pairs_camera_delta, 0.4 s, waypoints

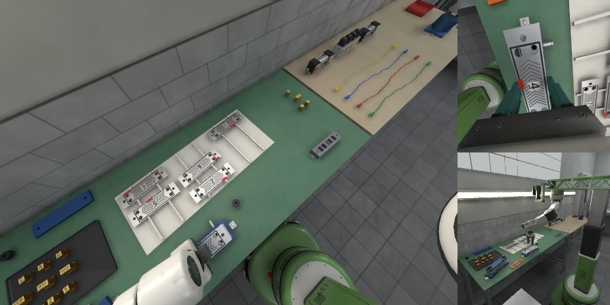R -85 297 444, 0 41 91, -61 -72 32, 53. Base. Head -37 66. Camera 1491, 0 -41 -91

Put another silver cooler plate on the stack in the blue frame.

position x=+1 y=+2 z=+7 rotation rx=-0.2 ry=-0.1 rz=-0.2 grip=-9 | base forward=+0 left=+0 turn_left=+0.0
